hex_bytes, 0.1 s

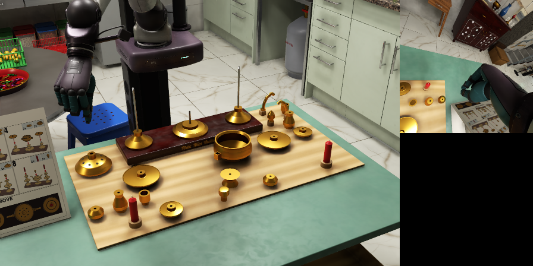R -276 502 950, 1 100 0, -13 0 -99, 0, tips 14 39 124, 18 50 125, 7 43 72, -10 40 64, -22 39 58. Base. Camera 809, -1 50 86, 100 3 0

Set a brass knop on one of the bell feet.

7F07F68B37DE83A8ABD0280073380D7E78F381A800800800800800800800800800800800800
